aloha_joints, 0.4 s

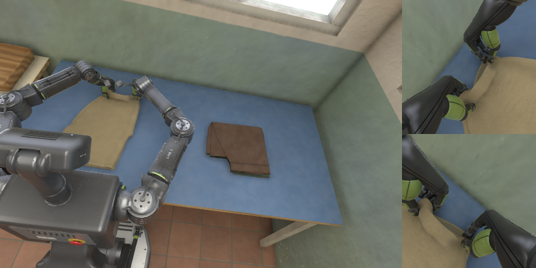R joints 89 20 -91 64 -107 51 -141, 670 -51 24, 1 15 -99, 97 24 5, 3, tips 16 33 125, 21 50 126, 8 52 127, -13 47 122, -28 49 109. L joints 86 20 -82 62 78 -65 18, 639 77 19, -14 2 -99, -90 42 13, 2, tips 16 -40 124, 22 -58 125, 3 -56 125, -13 -50 122, -28 -52 109. Torso joints 268. Base. Camera -197 -277 983, 58 -11 -81, 6 -98 18
[1.504, 0.351, -1.436, 1.077, 1.354, -1.135, 0.313, 0.02, 0.016, -0.040, 0.124, 0.022, -0.058, 0.125, 0.003, -0.056, 0.125, -0.013, -0.050, 0.122, -0.028, -0.052, 0.109, 1.552, 0.348, -1.589, 1.122, -1.876, 0.890, -2.457, 0.03, 0.016, 0.033, 0.125, 0.021, 0.050, 0.126, 0.008, 0.052, 0.127, -0.013, 0.047, 0.122, -0.028, 0.049, 0.109, 0.268, 0.000, 0.000, 0.000]

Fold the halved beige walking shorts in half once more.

[1.526, 0.387, -1.435, 1.137, 1.368, -1.138, 0.343, 0.00, 0.021, -0.078, 0.102, 0.019, -0.036, 0.115, 0.005, -0.042, 0.119, -0.013, -0.051, 0.121, -0.028, -0.052, 0.109, 1.585, 0.364, -1.580, 1.156, -1.865, 0.927, -2.445, 0.01, 0.021, 0.076, 0.102, 0.018, 0.025, 0.113, 0.005, 0.038, 0.119, -0.012, 0.048, 0.121, -0.028, 0.050, 0.109, 0.271, 0.000, 0.000, 0.000]
